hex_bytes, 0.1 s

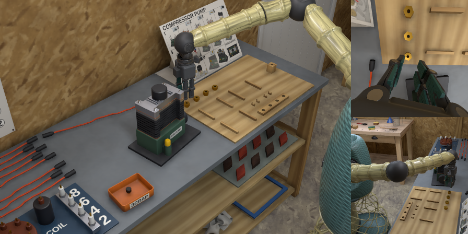R 29 1105 1578, 1 100 0, 48 -1 -88, 34. Camera 1197, -1 62 79, 100 1 0

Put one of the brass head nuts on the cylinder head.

82C7DC8807FC801818B31
